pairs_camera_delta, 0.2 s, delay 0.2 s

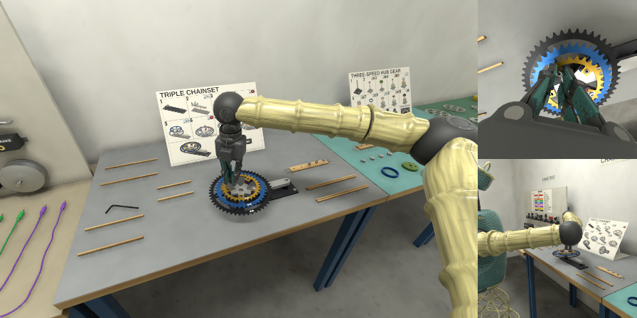R -22 56 675, 0 81 59, 96 17 -23, 14. Base. Camera 1383, 0 -81 -59

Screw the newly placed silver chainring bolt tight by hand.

position x=+8 y=+0 z=+1 rotation rx=-0.1 ry=-36.3 rz=-27.1
